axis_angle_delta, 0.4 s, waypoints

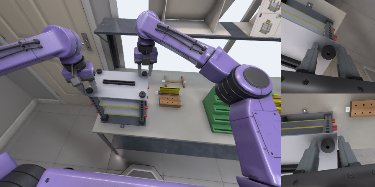R 544 29 289, -1 1 -100, 13 -99 -1, 40. L 412 259 288, 0 0 -100, -29 96 0, 39. Base. Head 6 52. Camera 125 8 653, 62 6 -78, 10 -99 0

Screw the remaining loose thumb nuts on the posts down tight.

right position: 0.0 0.0 0.0; rotation: 0.00 -0.12 0.99 0.9; gripper: 0.0
left position: 0.0 -0.1 0.0; rotation: 0.12 0.06 0.99 0.9; gripper: 0.0
head: -0.4 -0.7
